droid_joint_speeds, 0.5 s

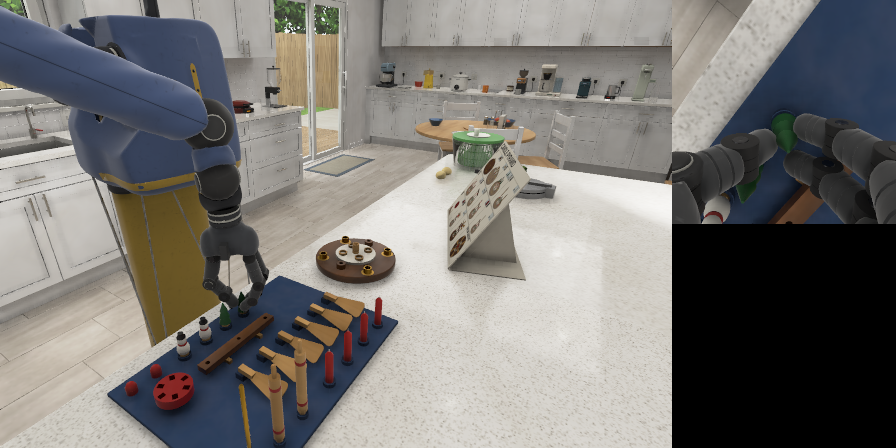R joints 111 39 -126 117 -60 4 119, 678 -204 55, 2 5 -100, 71 70 5, 8, tips 0 -16 177, 15 16 178, -15 11 178. Torso joints 777. Base. Camera 1274 -556 530, -62 67 -42, 73 68 0

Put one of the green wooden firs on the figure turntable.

[0.03, 0.00, 0.02, 0.01, -0.02, 0.02, 0.01, 1.00, 0.000, 0.018, -0.006, 0.000, -0.015, -0.004, 0.000, -0.006, -0.004, 0.000, 0.000, 0.000, 0.000]
